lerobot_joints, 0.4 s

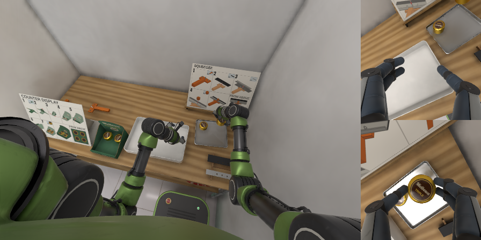R joints -5 14 86 27 -67 113, 642 -143 128, 26 -13 -96, -45 -89 0, 51, tips 0 -34 145, 12 34 146, -12 35 147. L joints -8 -13 126 34 -98 60, 459 109 199, 59 -8 -81, -50 -82 -29, 67, tips 0 42 145, 12 -41 147, -12 -41 147. Torso joints 750. Base. Head 12 58. Camera 100 15 922, 52 11 -85, 21 -98 0
{"right_j1.pos": -5.3, "right_j2.pos": 14.4, "right_j3.pos": 85.9, "right_j4.pos": 27.5, "right_j5.pos": -67.0, "right_j6.pos": 112.9, "right_grip.pos": 41, "right_thumb_x.pos": 0.0, "right_thumb_y.pos": -34.2, "right_thumb_z.pos": 144.9, "right_index_x.pos": 11.5, "right_index_y.pos": 33.6, "right_index_z.pos": 146.4, "right_middle_x.pos": -11.5, "right_middle_y.pos": 35.1, "right_middle_z.pos": 146.7, "left_j1.pos": -7.6, "left_j2.pos": -12.7, "left_j3.pos": 126.3, "left_j4.pos": 34.4, "left_j5.pos": -97.6, "left_j6.pos": 59.5, "left_grip.pos": 53, "left_thumb_x.pos": 0.0, "left_thumb_y.pos": 42.5, "left_thumb_z.pos": 145.4, "left_index_x.pos": 11.5, "left_index_y.pos": -41.3, "left_index_z.pos": 146.5, "left_middle_x.pos": -11.5, "left_middle_y.pos": -41.1, "left_middle_z.pos": 146.5, "t1.pos": 750.1, "forward.pos": 0.0, "left.pos": 0.0, "turn_left.pos": 0.0, "pan.pos": 11.9, "tilt.pos": 57.9}

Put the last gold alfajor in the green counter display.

{"right_j1.pos": -6.0, "right_j2.pos": 0.8, "right_j3.pos": 111.2, "right_j4.pos": 32.7, "right_j5.pos": -85.2, "right_j6.pos": 88.5, "right_grip.pos": 29, "right_thumb_x.pos": 0.0, "right_thumb_y.pos": -25.6, "right_thumb_z.pos": 143.4, "right_index_x.pos": 11.5, "right_index_y.pos": 27.1, "right_index_z.pos": 145.6, "right_middle_x.pos": -11.5, "right_middle_y.pos": 27.4, "right_middle_z.pos": 145.7, "left_j1.pos": -19.5, "left_j2.pos": -1.1, "left_j3.pos": 113.2, "left_j4.pos": 25.1, "left_j5.pos": -78.7, "left_j6.pos": 96.8, "left_grip.pos": 53, "left_thumb_x.pos": 0.0, "left_thumb_y.pos": 42.8, "left_thumb_z.pos": 145.4, "left_index_x.pos": 11.5, "left_index_y.pos": -41.7, "left_index_z.pos": 146.5, "left_middle_x.pos": -11.5, "left_middle_y.pos": -41.4, "left_middle_z.pos": 146.6, "t1.pos": 750.1, "forward.pos": -0.1, "left.pos": 0.2, "turn_left.pos": 0.0, "pan.pos": 11.8, "tilt.pos": 57.9}
